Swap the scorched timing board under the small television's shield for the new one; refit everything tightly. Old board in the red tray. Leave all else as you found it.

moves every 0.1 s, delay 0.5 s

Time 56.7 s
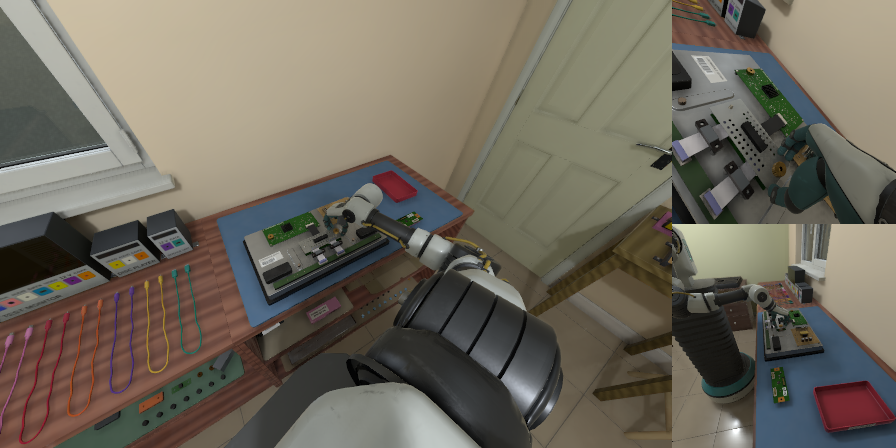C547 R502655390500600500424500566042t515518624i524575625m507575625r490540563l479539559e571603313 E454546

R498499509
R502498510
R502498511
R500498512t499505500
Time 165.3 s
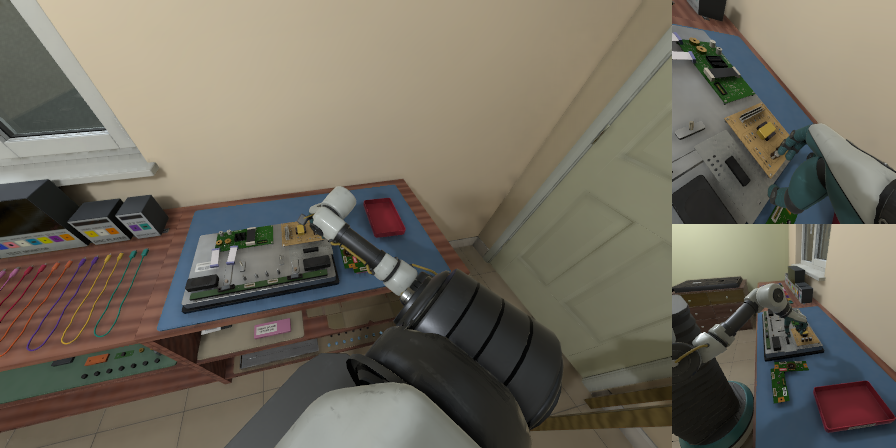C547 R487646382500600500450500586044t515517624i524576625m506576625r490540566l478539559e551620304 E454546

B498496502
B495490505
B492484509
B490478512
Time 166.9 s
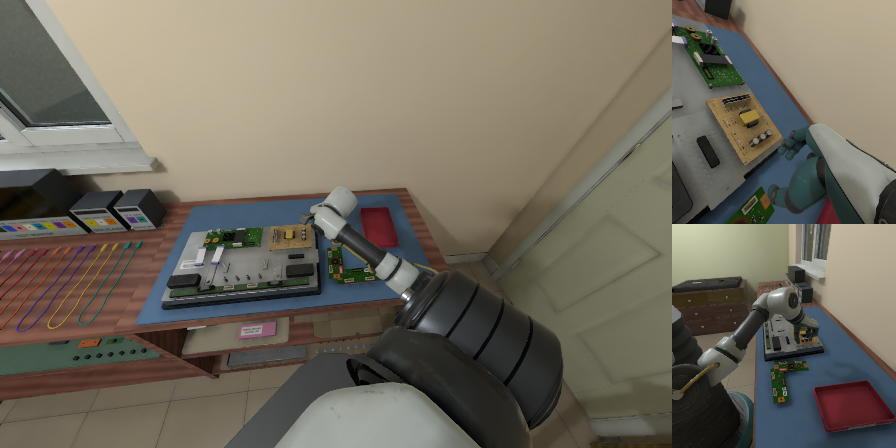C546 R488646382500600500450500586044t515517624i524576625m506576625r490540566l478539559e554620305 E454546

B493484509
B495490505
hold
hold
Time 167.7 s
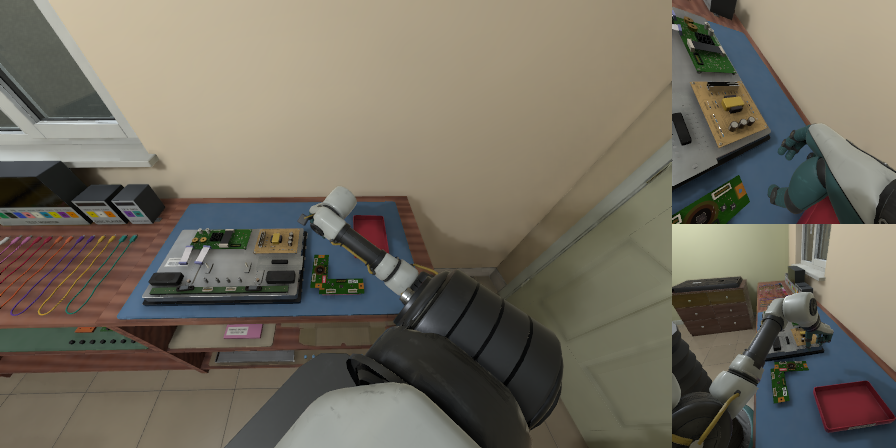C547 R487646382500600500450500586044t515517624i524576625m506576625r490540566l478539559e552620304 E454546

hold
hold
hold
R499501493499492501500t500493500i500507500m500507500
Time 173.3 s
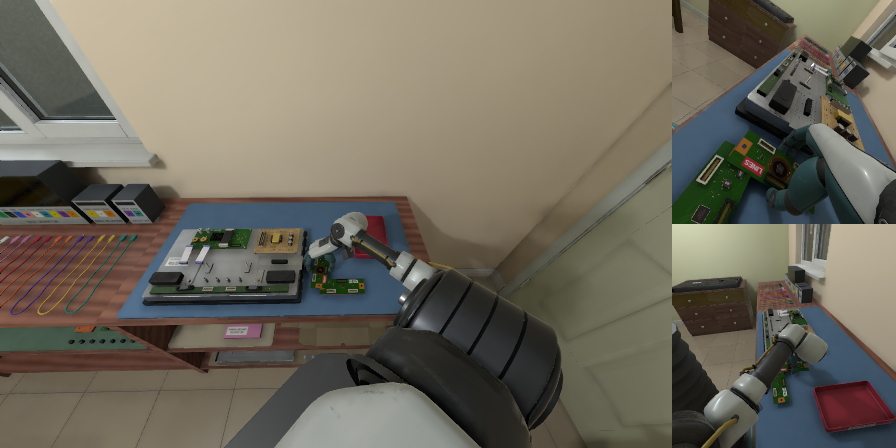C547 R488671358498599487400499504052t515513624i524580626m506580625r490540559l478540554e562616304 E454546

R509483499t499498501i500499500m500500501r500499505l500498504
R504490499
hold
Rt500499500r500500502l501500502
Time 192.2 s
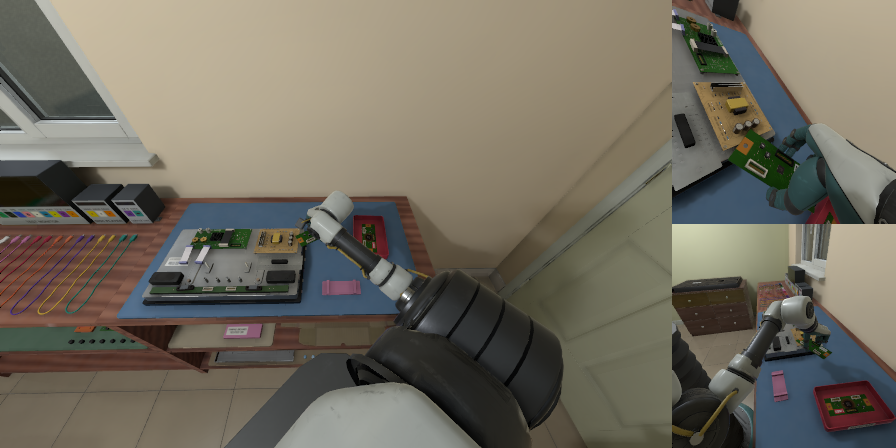C546 R485649382499600501449498586053t515514624i524581626m507581626r490541559l478541553e550622303 E454546

B513526486
B516532483
Rt499505500 B519538480
B522543478
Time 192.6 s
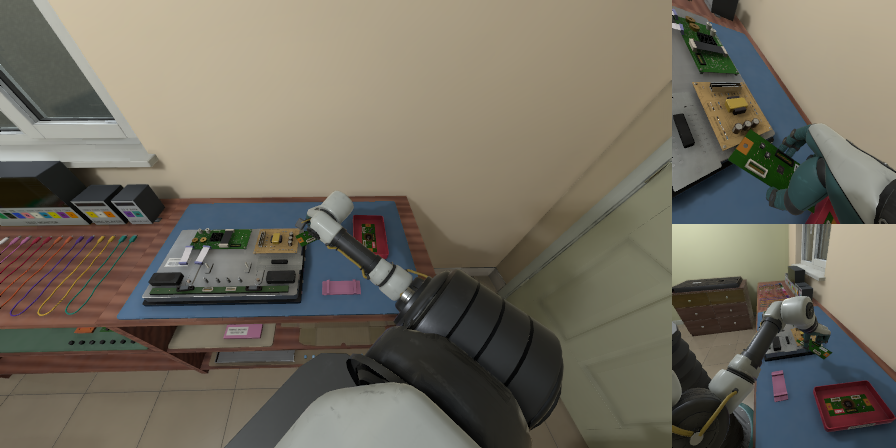C547 R485649381499600501449498586053t515514624i524581626m507581626r490541559l478541553e549622302 E454546

B525549474
B528553472
B529557470
B531560468
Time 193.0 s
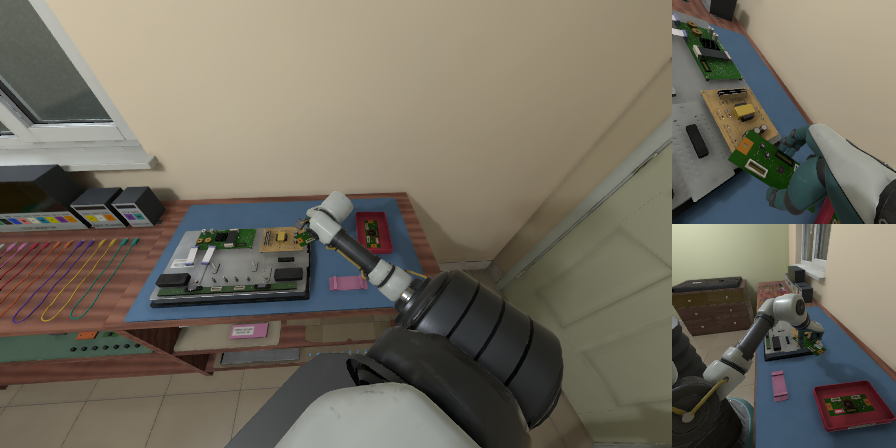C547 R484648381499600502449498586053t515514624i524581626m507581626r490541559l478541553e550623303 E454546

B533563466
B534565465
Rt501506500 B535567465
B535568464
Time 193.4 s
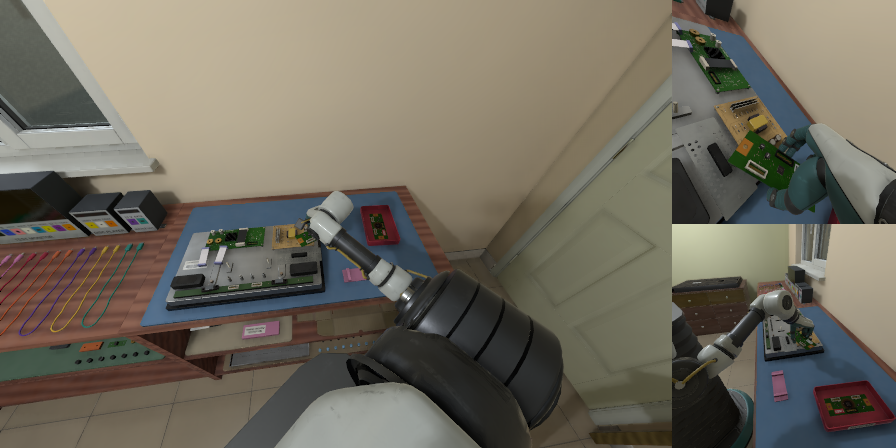C546 R485648381499600502449498586053t514513625i524581626m507581626r490541559l478541553e551622304 E454546

B536568464
B536567464
B535566465
B533564466
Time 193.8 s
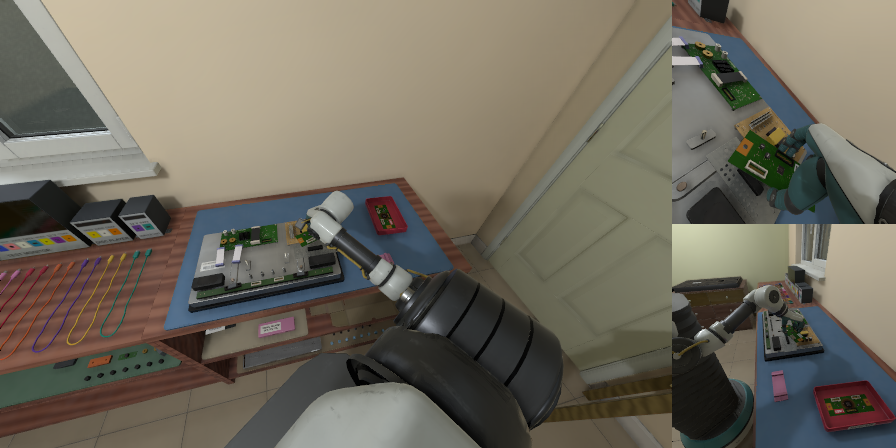C546 R485649382499600502449498586053t514513625i524581626m507581626r490541559l478541553e552622305 E454546

B532562467
B530558469
B528555471
B526551473
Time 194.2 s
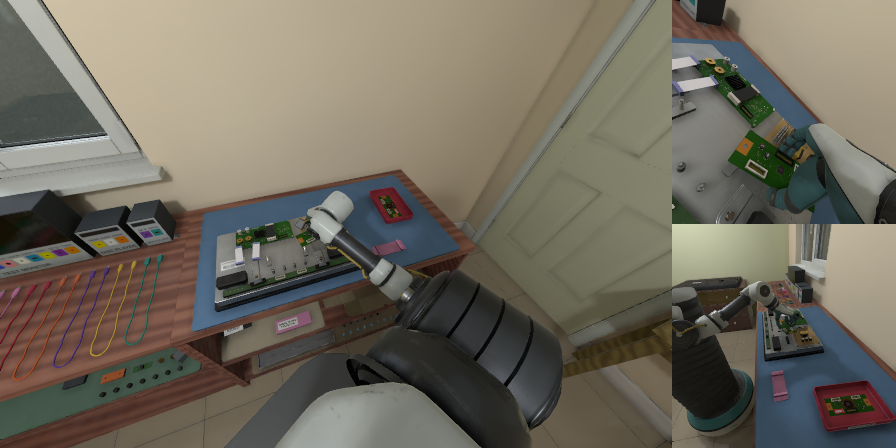C546 R485648382499600502449498586053t515514625i524581626m507581626r490541559l478541553e553622305 E454546

B524546476
B521541478
B518536481
B515529484
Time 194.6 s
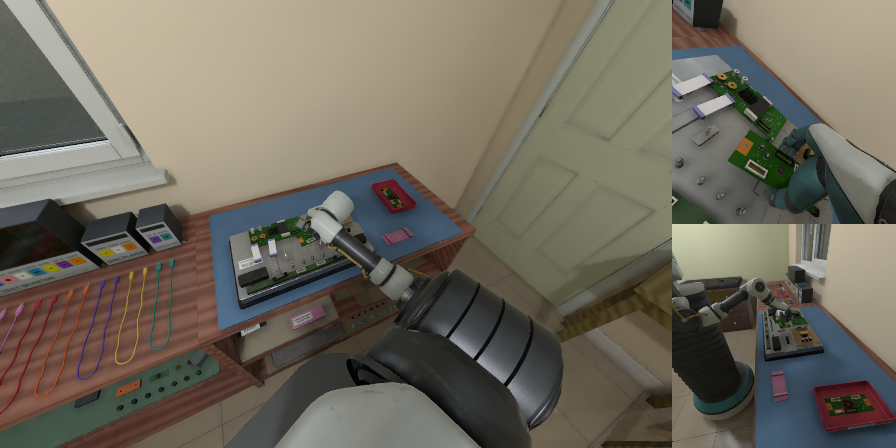C546 R486649382499600502449498586053t515514625i524581626m507581626r490541559l478541553e553622305 E454546

B512524487
B508517491
B505510495
hold
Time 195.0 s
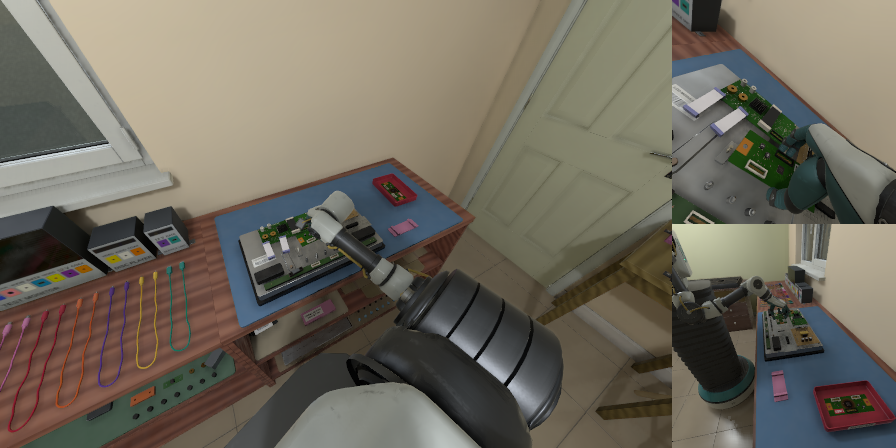C546 R486649382500600502449498586053t515514625i524581626m507581626r490541559l478541553e552622304 E454546

hold
hold
hold
hold
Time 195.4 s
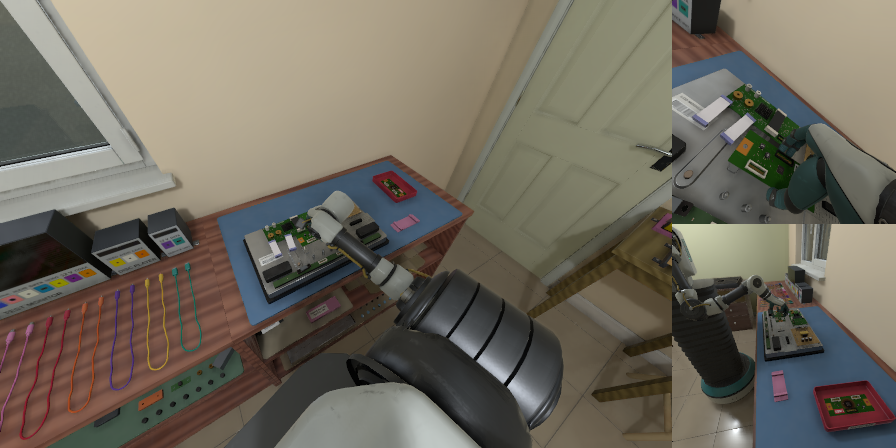C546 R486649382500600502449498586053t515514625i524581626m507581626r490541559l478541553e552622303 E454546

hold
hold
hold
hold
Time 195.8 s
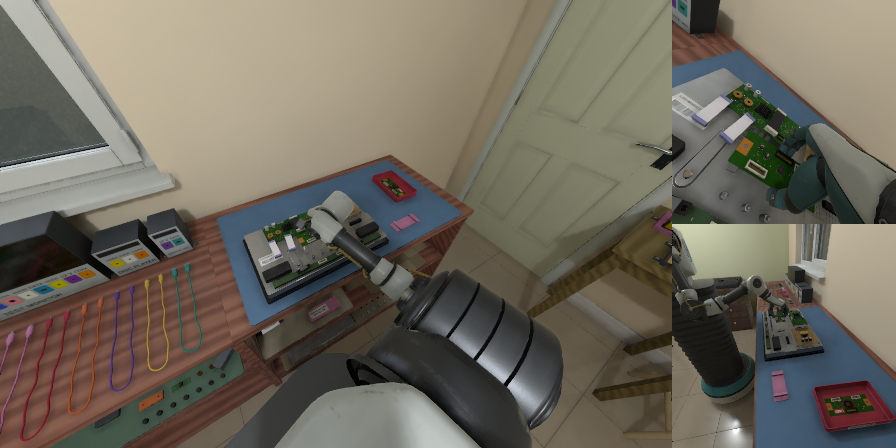C547 R485649382499600501449498586053t515514625i524581626m507581626r490541559l478541553e550622302 E454546

R503505501
R506512502500501501500t502506499
R507515502
R505512501
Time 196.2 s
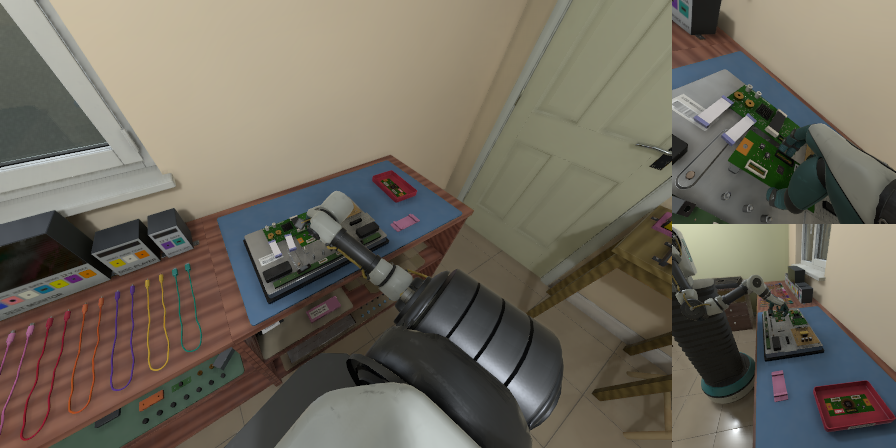C546 R485649382499600502449498586053t515514625i524581626m507581626r490541559l478541553e550622303 E454546

R502506500
hold
Rt499506500i499497500
hold
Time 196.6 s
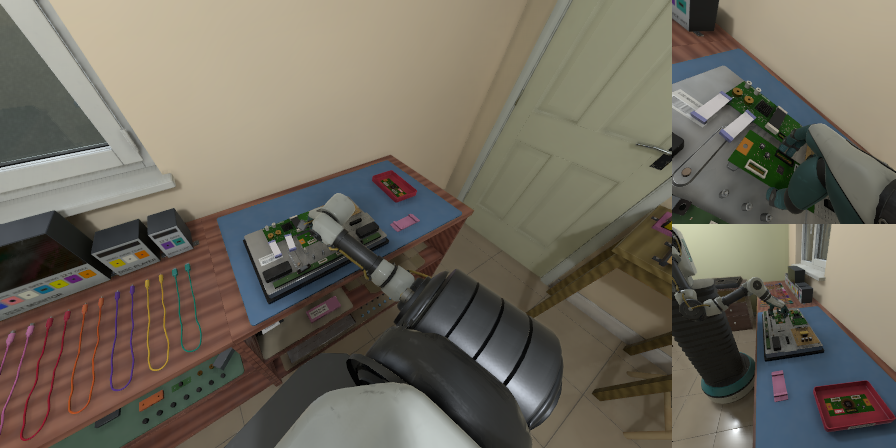C546 R487652382499600501450498587053t516514625i524581626m507581626r490541559l478541553e551622302 E454546

hold
hold
hold
hold
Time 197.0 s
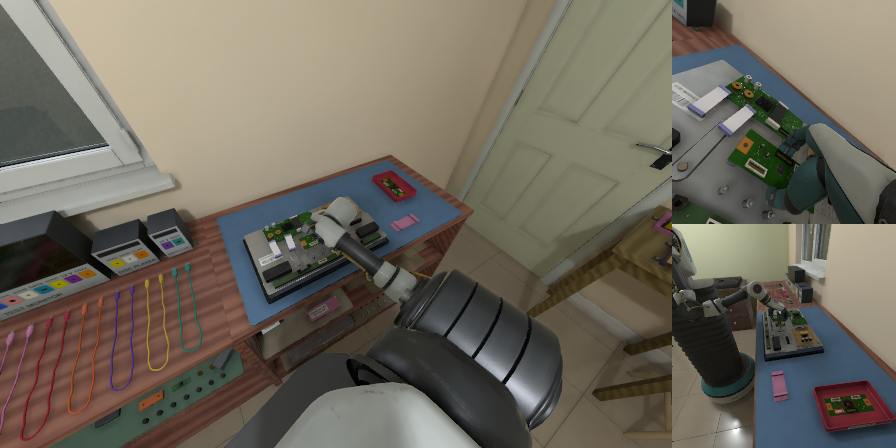C546 R488655383498600501450498587052t517514624i524581626m507581626r490541559l478541553e552622301 E454546

hold
R499499499
R498501499500499500500
R498503499
R499503499
R500502499
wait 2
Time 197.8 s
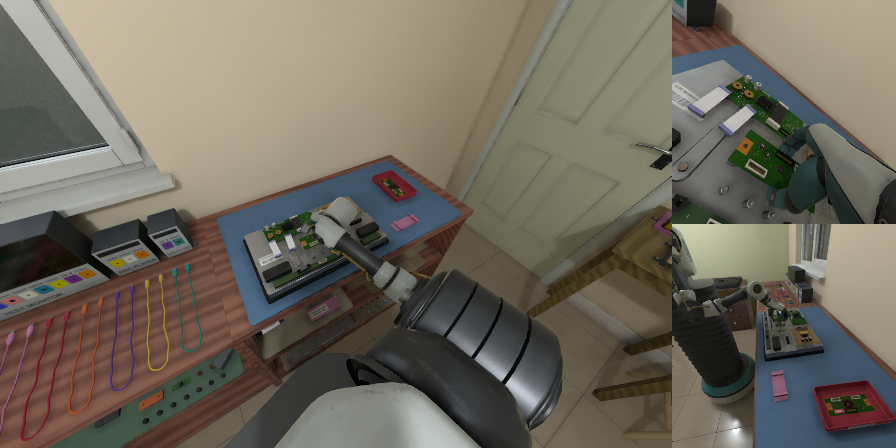C546 R488655383498600501450498587053t515514625i523581626m507581626r490541559l478541553e552622301 E454546

hold
R499500499
R499503499
R500505499
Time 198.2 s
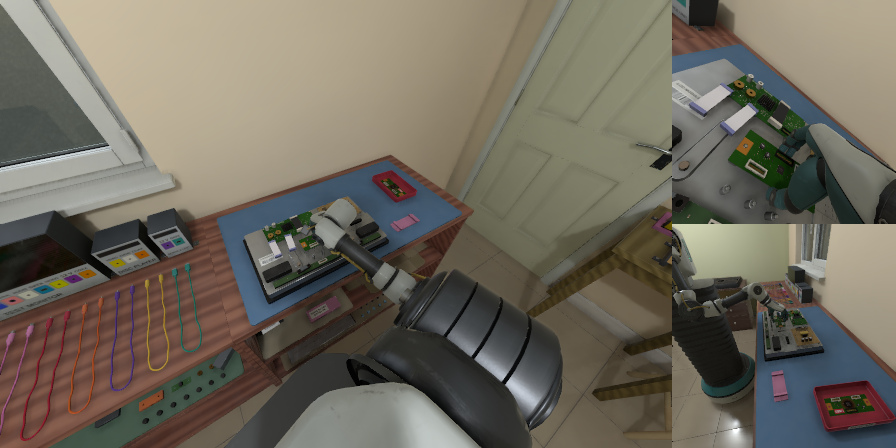C546 R487656383498600501449498586053t515514625i523581626m507581626r490541559l478541553e552623301 E454546

R500505499
R500503499
hold
hold
R499498499
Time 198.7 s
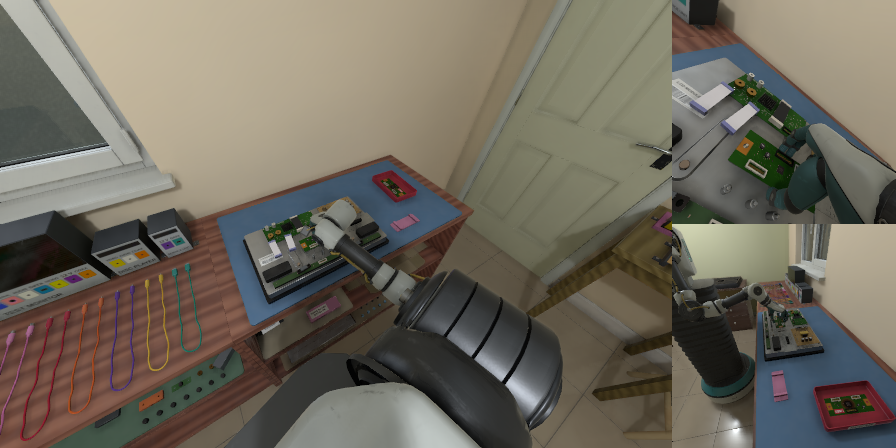C546 R487657383498600501449498586053t515514625i523581626m507581626r490541559l478541553e551623300 E454546

Rt499506499
R499499499
R499502499
R499505499
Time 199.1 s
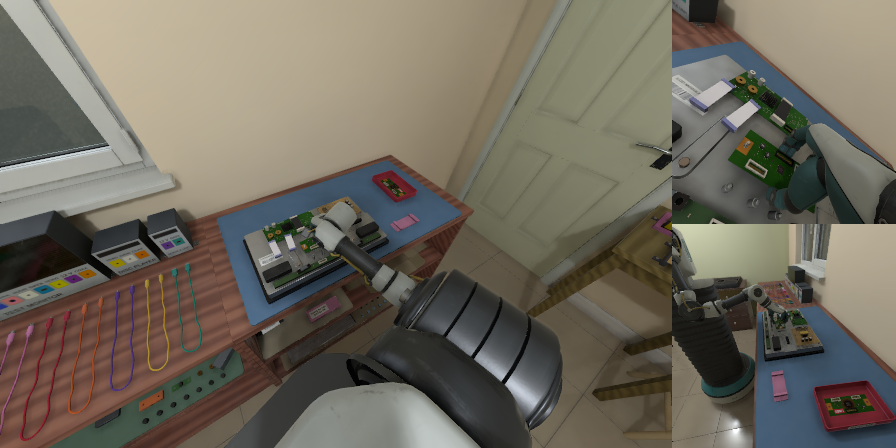C546 R487659383498600501449498586053t515514625i523581626m507581626r490541559l478541553e551623300 E454546

R500507499
R500505500
hold
hold
hold
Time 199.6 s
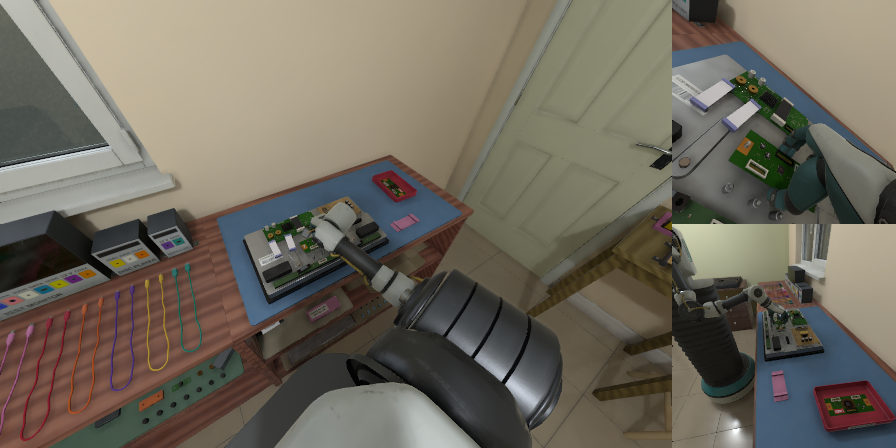C546 R487660383498600501449498586052t515514624i523581626m507581626r490541559l478541553e551624300 E454546

Rt500504500i500498500m500498500
Rt500501500i500499500m500499500
Rt500499500i500501500m500501500
Rt500497500i500503500m500503500
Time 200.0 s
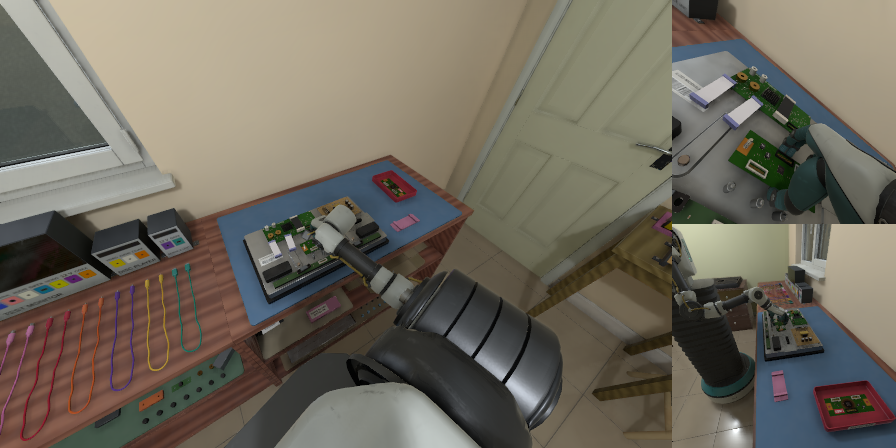C546 R487662383498600501449498586053t514514624i523581626m507581626r490541559l478541553e550624299 E454546

Rt500496500i500505500m500505500
hold
Rt500497500i500502500m500502500r500500502l500500502
Rl500499504
R499497499
R499489499t501499500r500500502l501499503
R499479499r500500502l501499503
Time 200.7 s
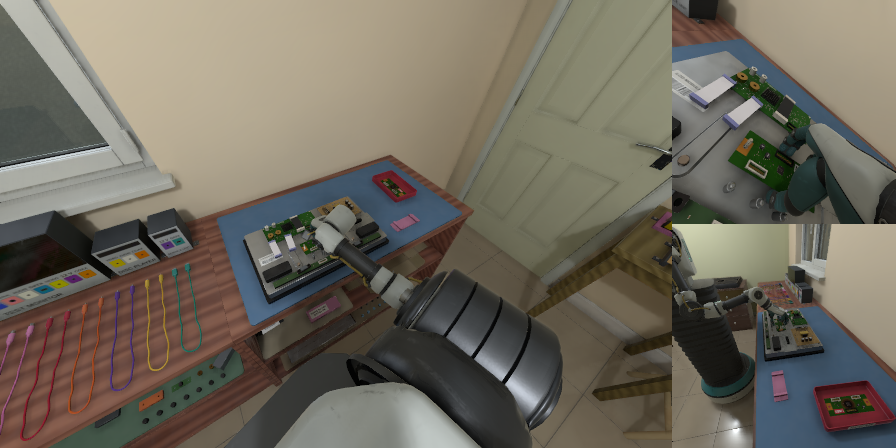C546 R487662383498600501449498586060t514510624i523585626m507585626r490541559l478541553e550624299 E454546

R500473499r500500502l501500502
R500475499r500500502
R500483499r500500502l500500501
hold
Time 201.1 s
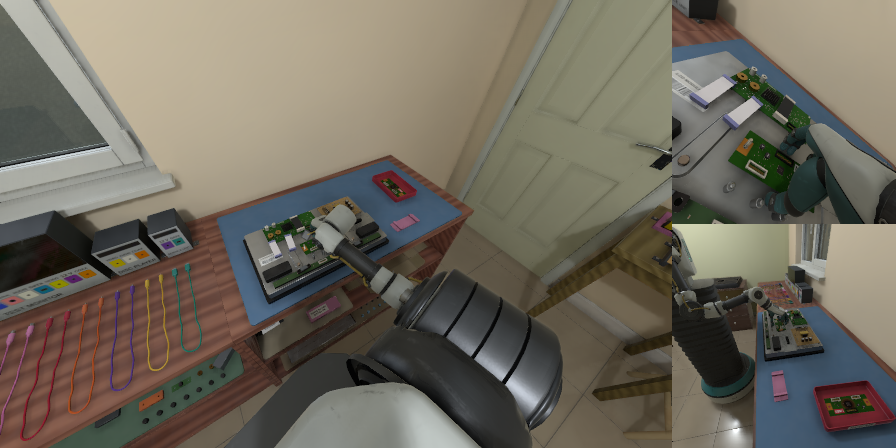C546 R487661383498600501449498586063t514508624i523586626m507586626r490541561l478540557e550624299 E454546

hold
Rr500499501
hold
Ri500501500m500499499
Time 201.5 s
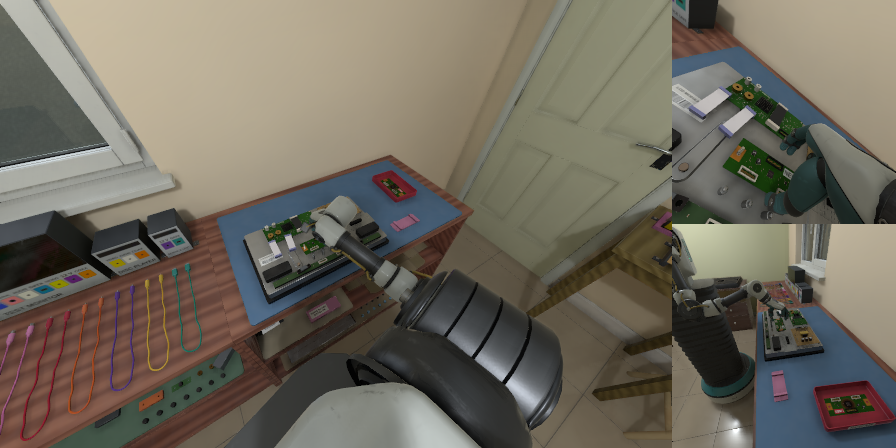C546 R487653383498600502449498586063t515508624i523586626m507586626r490541564l479539559e552622302 E454546

Rt500495501i499506501m499488496
Rt500488500i496513500m498469481
Rt500483499i494516498m499463463
Rt500485498i493513497m501471460
Rm501487471
hold
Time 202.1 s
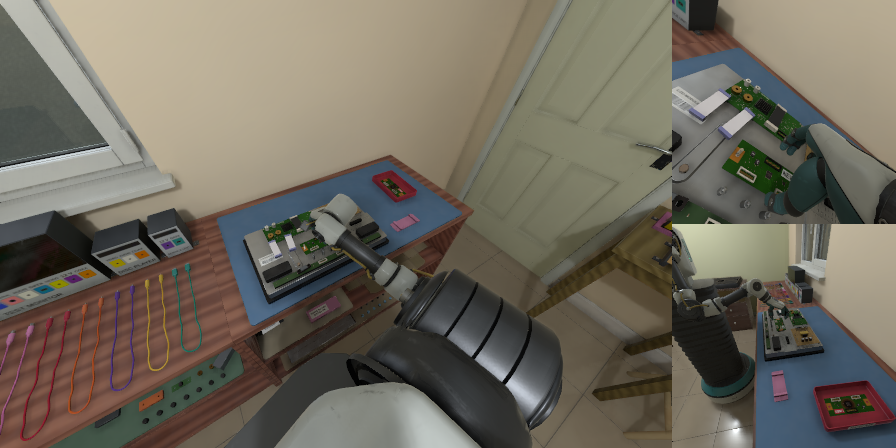C546 R487652383498600501449498586063t515508624i523587626m507585625r490540566l478539560e553621302 E454546

Rm500498493
Rm500500495
hold
hold
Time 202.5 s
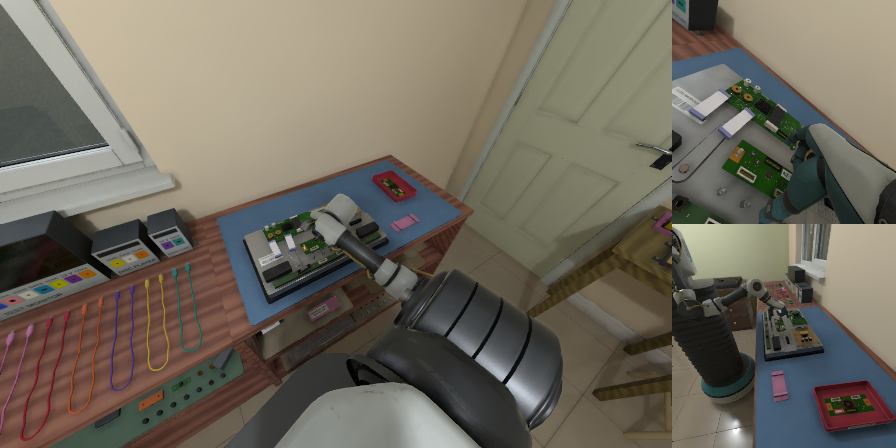C546 R487652383498600501449498586070t515490624i516604624m506546586r490540566l478539560e553621302 E454546

hold
hold
hold
R498497500t500501500i500498501
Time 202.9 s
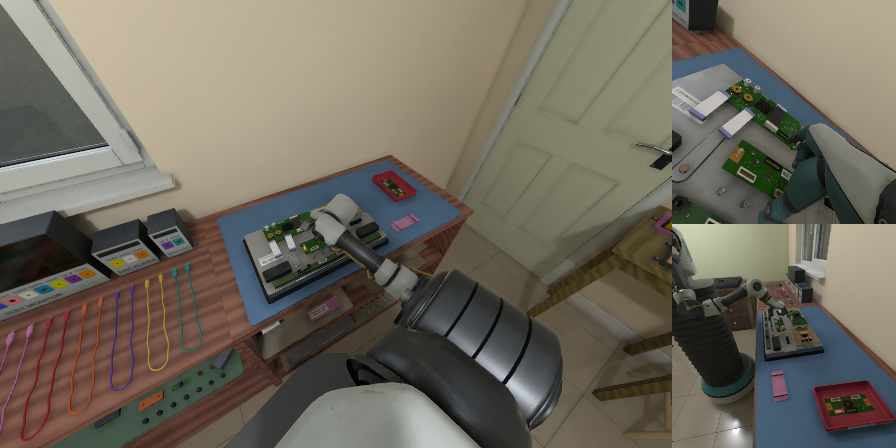C546 R487652383498600501449498586072t515488623i515606623m506543575r490540566l478539560e553621302 E454546

R495491503t500505501i500492502
R489486509
R477488520500500499500t500507502i500493502
R466494530499500499500t500514502i500489502m500500498r500500498l501500498
R459498535t500502500i500500499m501500500r500500501l501500500
R459499535t500499499i500503499m500500501r500500501
R463502532500501499500l500500501
R468505528
